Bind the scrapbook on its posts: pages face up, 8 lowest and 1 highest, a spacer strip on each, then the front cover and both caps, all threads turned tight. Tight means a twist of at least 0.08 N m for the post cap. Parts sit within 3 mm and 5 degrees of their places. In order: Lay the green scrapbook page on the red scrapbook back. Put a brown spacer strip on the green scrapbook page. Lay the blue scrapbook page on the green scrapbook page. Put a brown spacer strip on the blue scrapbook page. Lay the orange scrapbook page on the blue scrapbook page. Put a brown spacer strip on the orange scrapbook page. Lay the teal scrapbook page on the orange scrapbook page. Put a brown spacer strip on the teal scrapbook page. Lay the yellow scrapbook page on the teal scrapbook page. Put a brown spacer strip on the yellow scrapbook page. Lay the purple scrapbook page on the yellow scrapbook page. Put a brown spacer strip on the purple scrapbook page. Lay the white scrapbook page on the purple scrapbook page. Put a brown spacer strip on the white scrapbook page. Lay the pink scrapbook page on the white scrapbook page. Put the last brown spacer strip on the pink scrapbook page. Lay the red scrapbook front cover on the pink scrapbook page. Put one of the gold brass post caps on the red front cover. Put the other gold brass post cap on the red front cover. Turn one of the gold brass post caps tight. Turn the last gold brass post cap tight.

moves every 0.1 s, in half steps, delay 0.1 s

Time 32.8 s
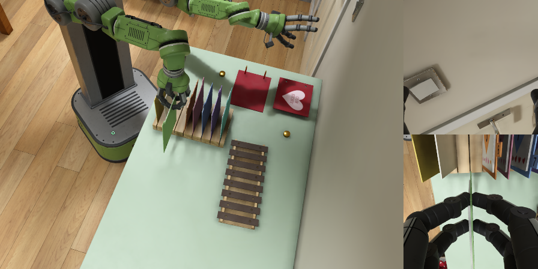C559 R491748427499600500596501471000t519495645i518507645m482507645r482493646e432700476 L607742503598518487490589545126t518586639i518416640m482415640r482585640e485745556

R521394489484524492500 L517464477548550441500
R530380507489530485500e514444503 L500478472548552445500e506490513
R532378516496534477500 L482494468549556450500
R534384523509540469500 L464512465552560458500
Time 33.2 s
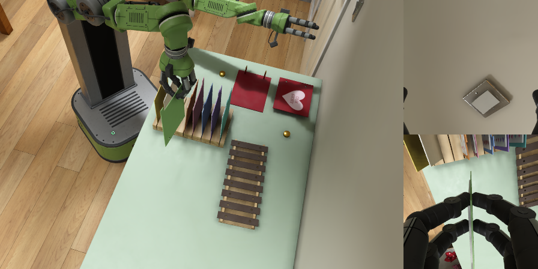C559 R497725424507599491588489454000t519495645i518507645m482507645r482493646e435694474 L611735496588488453544561566126t518586639i518415639m482414639r482586639e486742561

R537394533521546465500 L446528467554562463500
R539418544534552466500e502482488 L434542471556564465500
R540446558546554468500e506514485 L428550482557564468500
R548480567554552475500e503520493 L422556497560566471500
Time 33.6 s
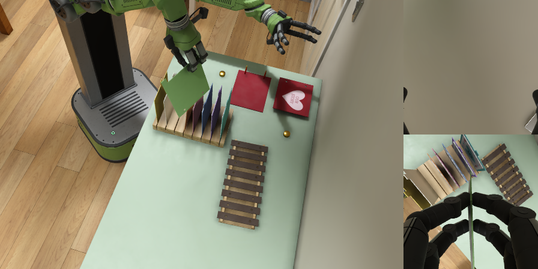C559 R506705433530595503562483423000t519495645i518507645m482507645r482493646e435682473 L598742488554495416583517553126t518586639i518414639m482414639r482586639e491734564

R554504573560550482500t499520488i501468479m501467478r501534477e503532497 L419554510561566474500
R558534579564548488500e506550500 L423552529565566475500
R564550581567546491500 L429544546569566475500
R569562579565540497500 L444524564573562472500
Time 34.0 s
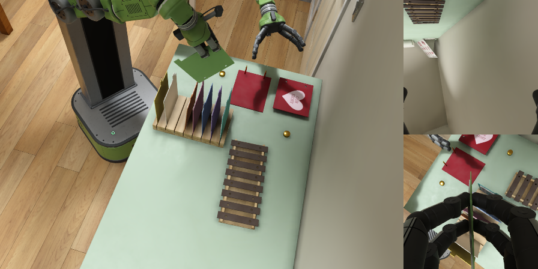C559 R520707450547584529528517406000t519495645i518507645m482507645r482493646e436689473 L581754491512531406598484508126t518586639i518414639m482414639r482586639e497729566

R570568575564536500500 L459506576576558469500
R573572574561532502500 L477478583578556463500
R573576572557530502500 L493456583574550461500
R577576569553526501500 L502454563554534471500
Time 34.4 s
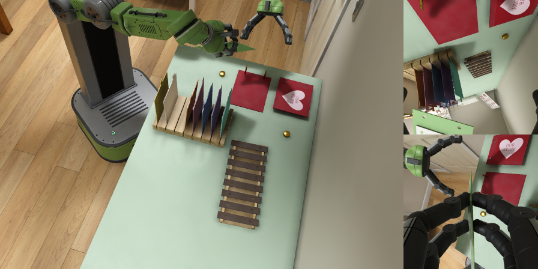C559 R536721467556566551503559420000t519495645i518507645m482507645r482493646e438699476 L574755509492576436584471455126t518586639i518414639m482414639r482586639e503718565

R579578568549522499500 L505464538533520480500
R580574566543516495500 L502482518516510491500
R578572561537512492500 L498492506
R559556548526508493500 L497498501503500499500
